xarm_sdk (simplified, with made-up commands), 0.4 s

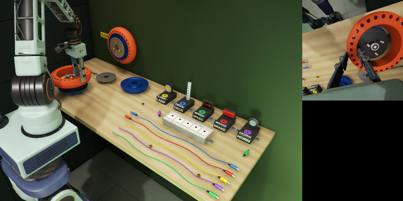R 391 274 998, 0 -2 -100, 2 100 -2, 37. Base. Camera -281 -752 1621, 65 53 -55, 64 -77 1
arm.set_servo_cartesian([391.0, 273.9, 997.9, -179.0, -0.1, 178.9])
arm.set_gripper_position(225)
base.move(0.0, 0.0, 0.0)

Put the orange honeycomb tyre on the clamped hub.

arm.set_servo_cartesian([391.2, 272.5, 996.9, -180.4, 0.1, 178.9])
arm.set_gripper_position(167)
base.move(-0.1, 0.0, 0.0)
